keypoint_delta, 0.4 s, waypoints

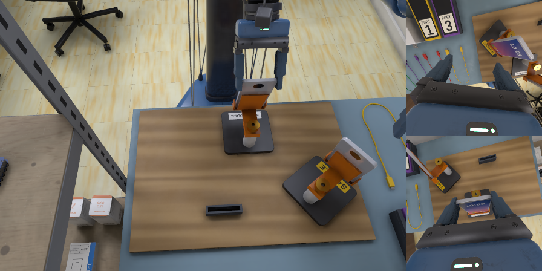R 110 459 383, 2 82 -57, -100 0 -3, 71. L 387 423 233, -2 99 -11, -95 2 31, 94. Base. Camera 1509, -1 87 49, 100 1 0

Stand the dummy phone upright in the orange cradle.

R500501500513500500487500500 B500500500
